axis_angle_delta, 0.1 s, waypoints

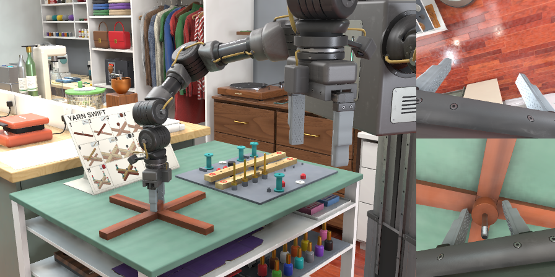R 471 -416 39, 0 0 -100, -52 -85 1, 55. L 401 409 421, 0 0 -100, 0 100 0, 110. Base. Camera 744 1009 600, -29 -93 -24, -95 30 -1

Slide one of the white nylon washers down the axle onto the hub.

right position: -0.4 0.0 1.9; rotation: 1.00 0.07 0.06 0.6
left position: 0.0 0.0 0.0; rotation: -0.12 -0.96 0.27 0.1
base: 0.1 0.0 0.0
